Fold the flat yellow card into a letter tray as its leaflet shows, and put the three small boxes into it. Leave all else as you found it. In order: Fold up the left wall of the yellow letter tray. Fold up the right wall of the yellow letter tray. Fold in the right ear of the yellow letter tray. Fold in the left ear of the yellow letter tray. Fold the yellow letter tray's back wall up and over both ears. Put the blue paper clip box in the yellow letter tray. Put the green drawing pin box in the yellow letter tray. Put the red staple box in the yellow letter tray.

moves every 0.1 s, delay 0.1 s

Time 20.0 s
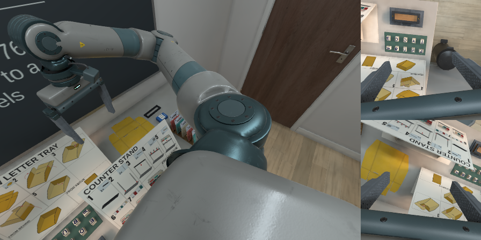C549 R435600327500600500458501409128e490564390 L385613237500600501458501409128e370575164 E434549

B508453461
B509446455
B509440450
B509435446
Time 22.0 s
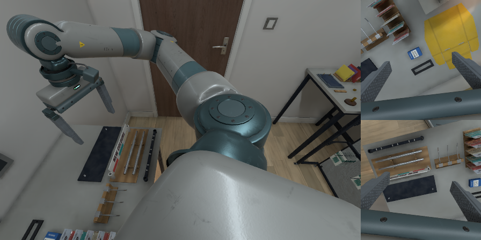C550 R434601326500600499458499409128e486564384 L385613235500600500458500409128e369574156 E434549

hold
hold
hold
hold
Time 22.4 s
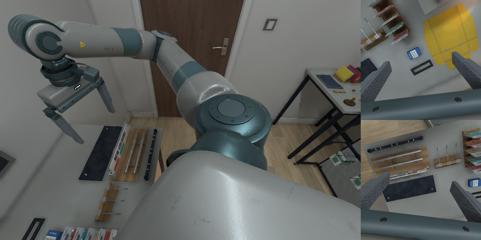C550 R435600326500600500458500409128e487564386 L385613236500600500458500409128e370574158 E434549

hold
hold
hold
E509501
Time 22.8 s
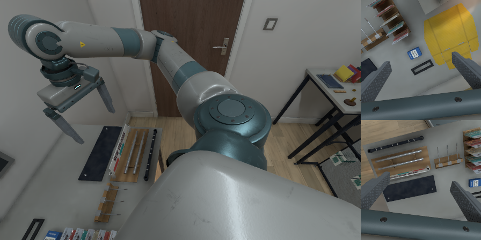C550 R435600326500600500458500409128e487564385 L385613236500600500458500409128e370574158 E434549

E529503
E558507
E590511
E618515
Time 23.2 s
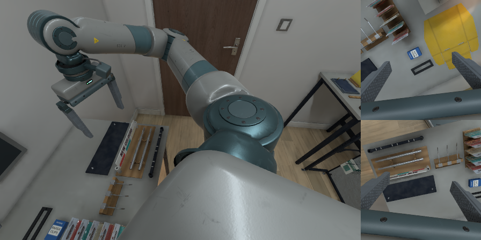C551 R455600338500600500442500419128e517563386 L389612259500600500442500419128e359574185 E445551

E641518
E656519
E663520
E660520
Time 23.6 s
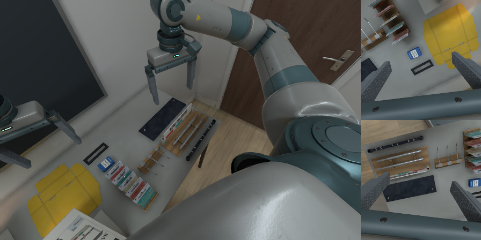C555 R527598346500600500405500469128e606562348 L428611321500600500405500469128e360572279 E481555

E649519
E629516
E602513
E570508
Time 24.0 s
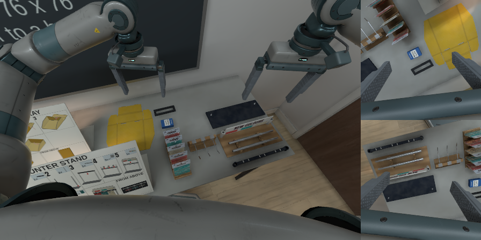C560 R587597314500600500403500526128e654560272 L490609348500600500403500526128e410571350 E515559

hold
hold
hold
hold
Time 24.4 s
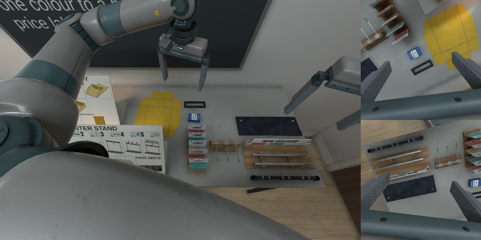C560 R597597302500600500408500539128e658560252 L505609349500600500408500539128e427571361 E522560

hold
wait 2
R486508505501503501500e497496507 L492503501500492500500e489492499
R474516510501506502493e495491515 L484506504499484500500e475482497
R462524515502510504500e494487519 L477509506499478500500e465474495
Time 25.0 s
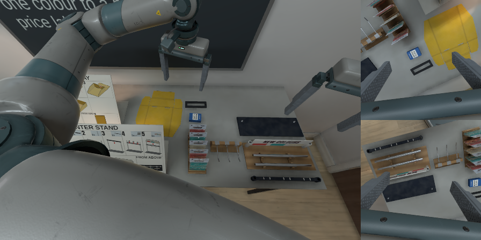C560 R594599303499600500409499541123e657559253 L504610349500600500406500533128e424569361 E523560

R457526517503513505491e491493522 L473511507498475500500e462472493
R456527518503515506500e488504523 L472511507498474500500e465479492
R456527518503516507494e485514526 L473511506498473500500
R456528518503516508500e486521524 L474510506499473500500
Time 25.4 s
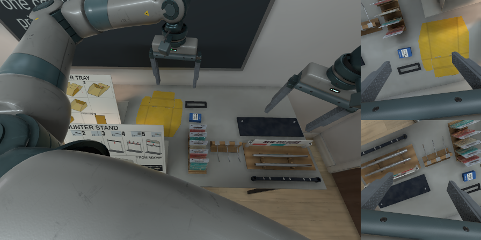C560 R582607309494600503416493554108e654558260 L496614351500600498400500506128e413562359 E523560

R456528518503516508493 L474510506499474500500
R456528518503516508500 L474510506499474500500
R456528518502516508493 L474511506498474501500
R456527518502516508500 L474511506498474501500
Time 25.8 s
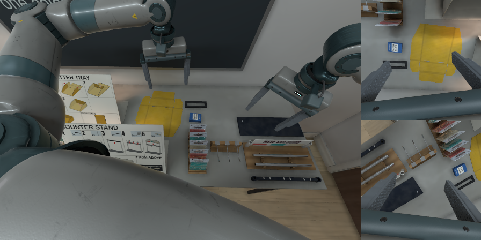C560 R566617315486599508429485569094e649565268 L487617354501600496403500474128e404562355 E523560

R456527518501516508494 L474511506498474501500
R456527518501516508500 L474511507499474501500
R457528517501516509493 L475512506499474501500
R457528517501516509500 L476513506499474502500
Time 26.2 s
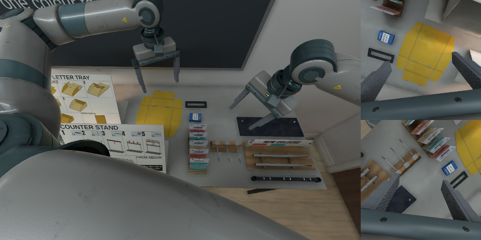C560 R555625321480597511442480579081e642575275 L481621356501600495413498452128e396564351 E523560

R457527517501516509493 L476513506499474502500
R457527518500515509500 L476514506498473502500
R457527518500515509494 L477516506498473502500
R457527518500515509500 L478517505498474502500
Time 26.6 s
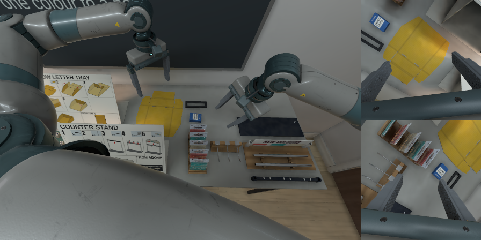C560 R542634327473595514458475587068e634585280 L473625359501600493430495429128e390565346 E523560

R457527517500516509493 L479518505499474502500
R457527517499516509500 L480518505499474502500e483502488
R457527517499515509493 L481519505499474502500
R458528516499515510500 L482520504499474502500
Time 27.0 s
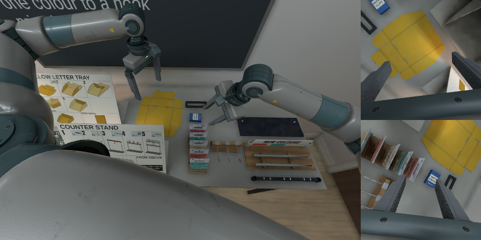C560 R528642333467593518476473593054e625595283 L467631361501600491453493412128e385566343 E523560

R458528515499515510494 L482521504499474502500
R458529514499515510500 L484522504499474502500
R457529513498515510493 L484523504498474503500
R457529512498515510500 L486524503498474503500
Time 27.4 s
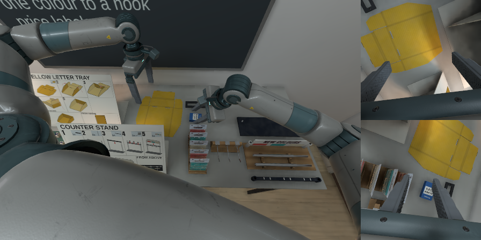C560 R515652338461589522493474596041e615606284 L461639362501599490479490403128e381568339 E523560

R457530510497514510493 L487524503498474503500
R457530509497514511500 L489525503499474503500
R458530508497514511496 L490525502499474503500
R458530507497514511500 L491526502499474503500
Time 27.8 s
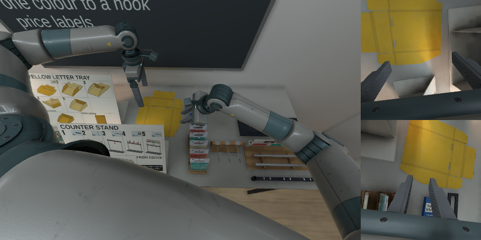C561 R502661341455586525511478597030e605617283 L458647364501599488508488401128e380571337 E523560

R458530507497514511500 L492526501499474503500
R458531507497514511500 L493527501499474503500
R458531507496514511500 L494527501499474503500
R457531505496513511500 L495527501499474503500
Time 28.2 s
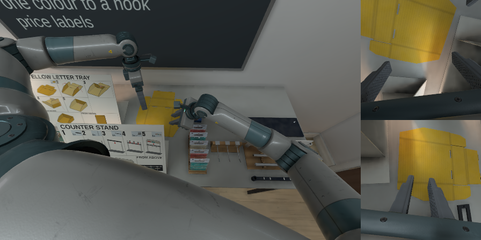C560 R488671344449581528528484595030e594627279 L455655364501599487535487407128e379574336 E523560

R458531504496513511500 L496528501498474503500e504508501
R458531501496513511500 L497528501498474504500e505508502
R458530499495513511500 L497528501498474504500e506510502
R462526496496511510500 L497527500499474504500
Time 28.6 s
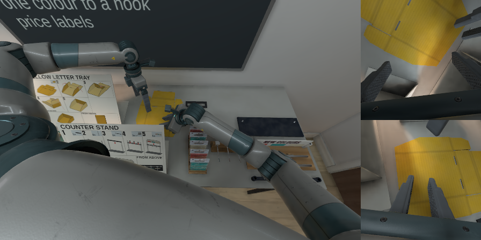C560 R475681345444577531542493591030e581636273 L454664365502599485560487421128e381576336 E523560

R468523495497509508500 L497528500499474504500
R473518494498506506500 L497527500499474504500
R479515493 L497528500498474504500
R486510495 L498527501498474504500
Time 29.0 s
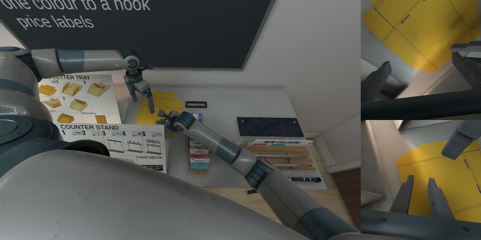C560 R465688344441573533549500587030e573641269 L453674366502599483583489445128e382580336 E523560

L498526501498475505500
L498523501499475505500
L498520500499475505500
L498517499499474505500
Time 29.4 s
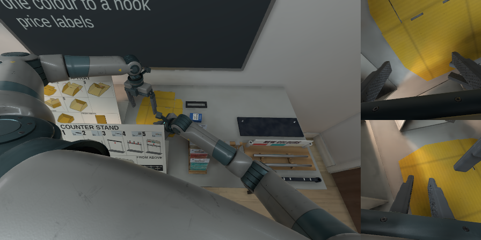C560 R464690344441573534549500587030e571641268 L452681366502598481594492466128e384585336 E523560

L499515499499475504500
L499510499499482503500
L500505499
hold
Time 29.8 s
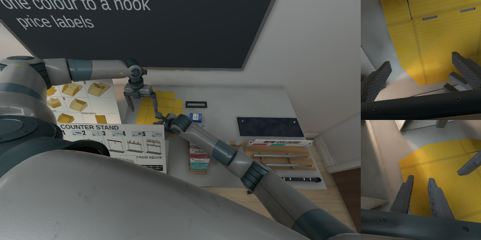C560 R464690344441573534549500587030e571641268 L452685366502598481599495487128e385587336 E523560

hold
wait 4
R501498498 L501498498
R501498497
hold
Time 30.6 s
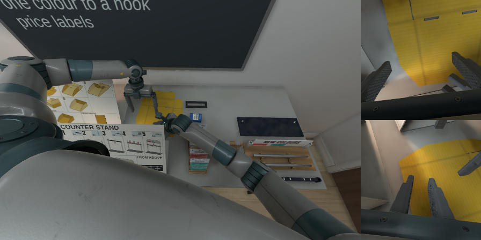C560 R464689343441573534549500587030e571641268 L452685366502598481599495488128e385587336 E523560

hold
hold
hold
R500509500 L500512498
R500519501 L499525498
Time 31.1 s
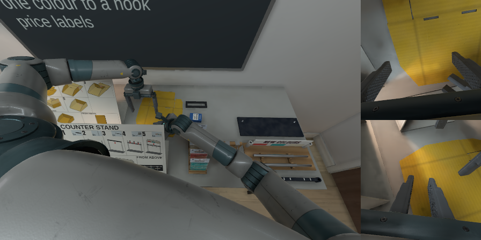C560 R464691343441573534549500587030e571641268 L452687366502598481599495488128e385587336 E523560

R499526501 L500531497
R500526501 L500528498500499500500
R500518500 L501521499
L501515499
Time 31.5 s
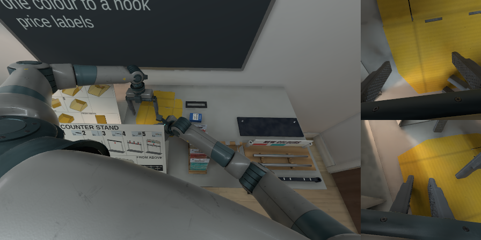C560 R463695344440572534549500587030e569642267 L452695366502598480599495489128e387592336 E523560

L504509500
L507505500
L511503499
L514501499
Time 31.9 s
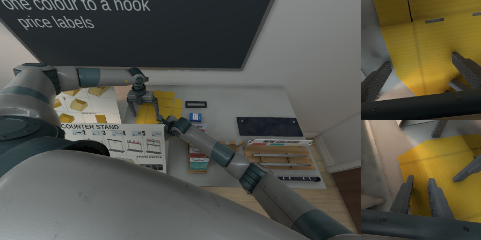C560 R463695345439572535549500587030e569642268 L452697367500598481599498490128e389593337 E523560

L514495498
L511488498
L512480498
L512477498
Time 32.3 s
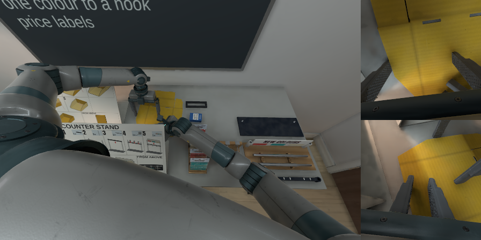C560 R464695345440572535550500587030e570642267 L454694367500598481599498489128e390593338 E523560

R501513498499499498500 L504483498
L494494499
L490508499e495498497
L490519500
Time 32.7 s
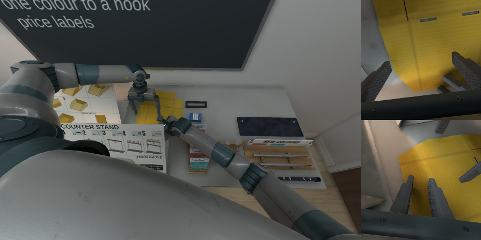C560 R463695345439571535549500587030e569642268 L453692367502598481599496489128e387591337 E523560

L498518499
L507511499500500500500
L511501499
L511494499
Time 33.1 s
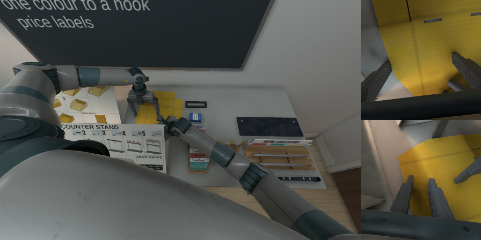C560 R463695345439572535549500587030e569642268 L453697366502598480599496489128e389593337 E523560

L510488499
L511484498
L514481498
L516480498
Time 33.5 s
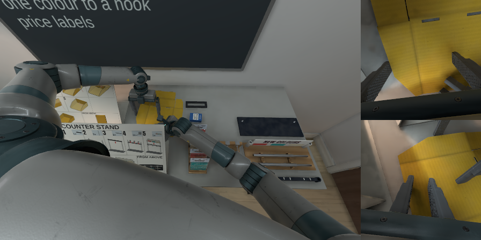C560 R464695345440572535549500587030e570642268 L455693366500598481599498489128e390592338 E523560

L517481498
L517483497500500498477
L516487497
L519492496499500497460
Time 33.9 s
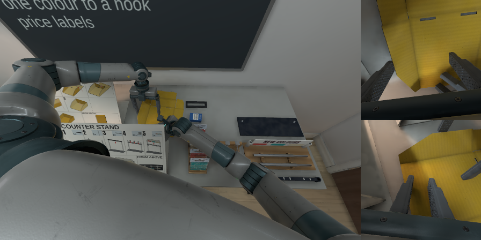C560 R464695345440572535550499587030e570642268 L457688366499598481599499488107e390590340 E523560

L516499497499499497465
L513504498500499497462
L510507498
L511509498500500498483
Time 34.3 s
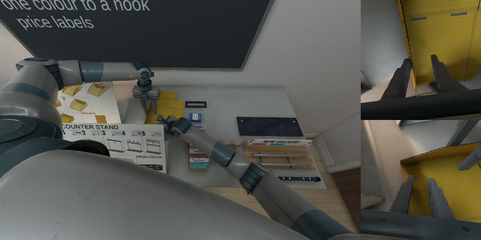C560 R463695345440572535549500587030e569642268 L461688366501598481599497489040e391591340 E523560

L513512498
L515514498
L513515499
L512516499
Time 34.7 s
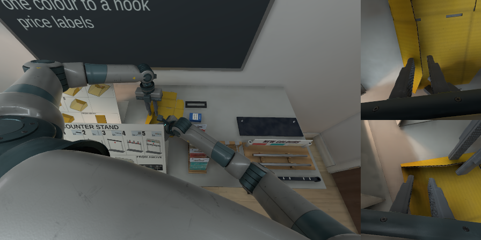C560 R463696346440572535549499587030e569642268 L464691366501598480599497489027e394594341 E523560

hold
L508513499
hold
hold
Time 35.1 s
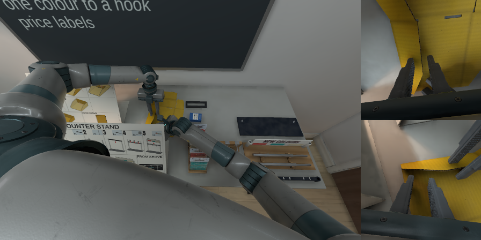C560 R464696346440572535549499587030e569642269 L465692366500598481599498489028e396595342 E523560

hold
hold
hold
hold
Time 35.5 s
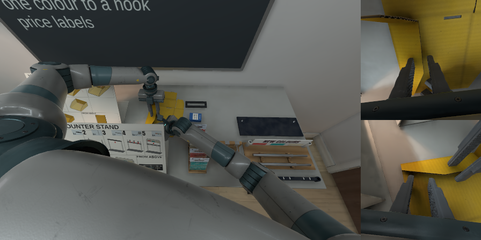C560 R463695346440572535549500587030e569642268 L466694365500598480599497489027e396595342 E523560

hold
hold
hold
L499494500
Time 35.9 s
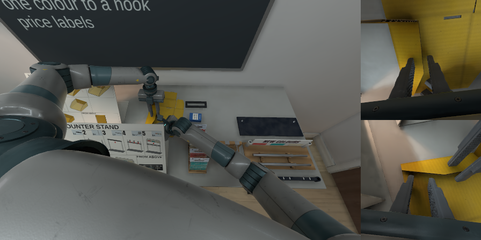C560 R463695346440572535549500587030e569642268 L466694365501598480599497489027e396595342 E523560

L494484501
L487475502
L481470502
L476469502
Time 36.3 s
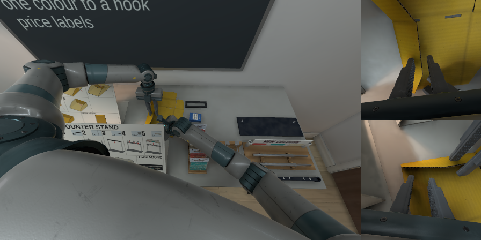C560 R463695345440572534549500587030e569642268 L462688365502598481599496489026e392592340 E523560

L478471501
L503478499500500501500
L534487496500500503540e525503516
L558496494500500505540e547514525
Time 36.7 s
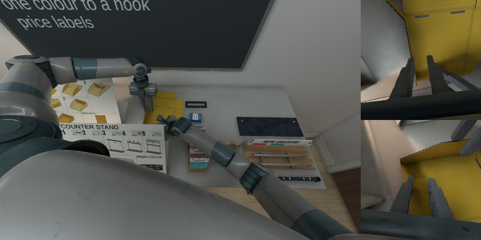C560 R464695345440572535549500587030e570642268 L461681366501598481599496489041e390588340 E523560

L569502493501500506540e560519528
L571510492501500506540e566523525
L567516492501500505540
L549515494501500503526
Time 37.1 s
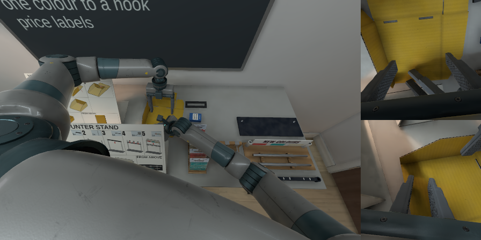C560 R463695345439572535549500587030e569642268 L484684363495598481599503489125e408594348 E523560

L528510496
hold
L504501499500500500500
hold
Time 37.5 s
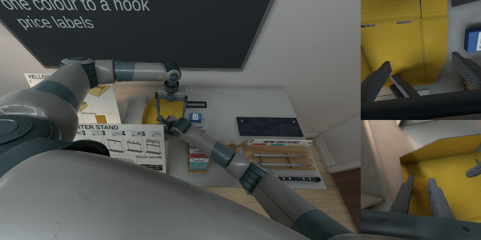C560 R463695345439572535549500587030e569642268 L489685362494598482599504489128e415597349 E523560

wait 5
L499500500
hold
L498501501
hold
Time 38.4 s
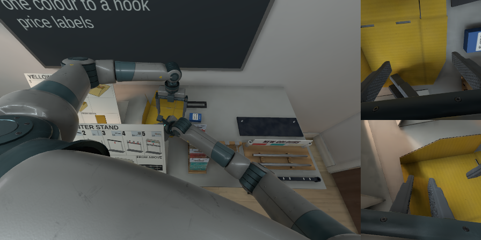C560 R463695345439572535549500587030e569642268 L489685362494598481599504489128e415597350 E523560

hold
hold
L502513498500501500500
L503525496500503500500
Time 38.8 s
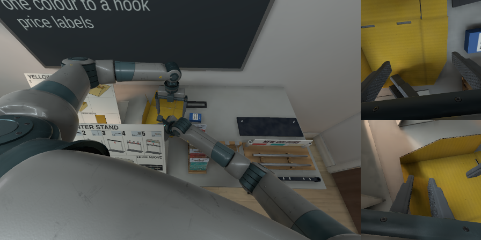C560 R463695345439572535549500587030e569642268 L489686363494598482599504489128e416598349 E523560

L503532496500504500500
L501529497500504500500
L500522499501503500500
L499516499
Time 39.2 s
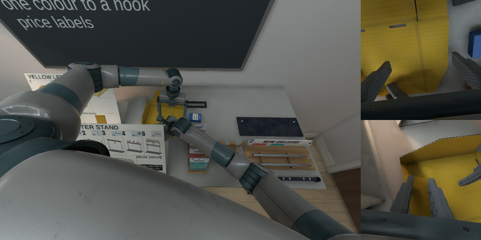C560 R463695345439572535549500587030e569642268 L490696362493598482599505485128e418602348 E523560

L496509501
L492505501
L489504502
L486502502
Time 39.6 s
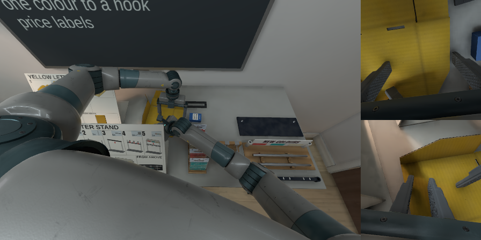C560 R463696345439571535549500587030e569642268 L489697362494598482599503484128e417603348 E523560

L486496501
L488489501
L488482500
L489479500
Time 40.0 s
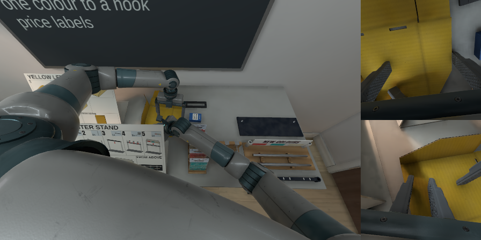C560 R462695345439571534548500587030e569642268 L486694362494598482599504484128e415601347 E523560

L502485498
L514495498
L517510497
L511520498
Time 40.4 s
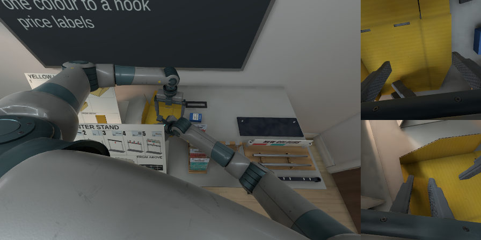C560 R462695345439571534548500587030e569642268 L489693362493598482599504484128e417600348 E523560

L501519499
L493511500
L490501501
L490495501
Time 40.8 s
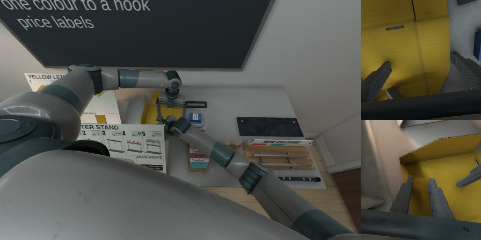C560 R462695345439571534548500587030e569642268 L488697362493598482599504484128e417602347 E523560

L491490501
L490485501
L490482501
L492481501
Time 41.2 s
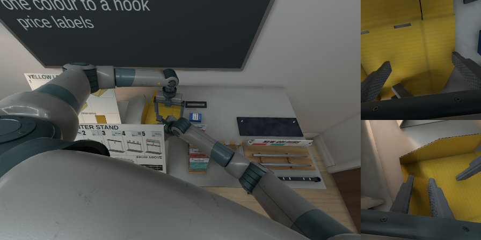C560 R462695345439571534548500588030e569642268 L485693362493598482599504484128e414600347 E523560

L492483501
L492485501499500500477
L492488501
L492492501500500500462
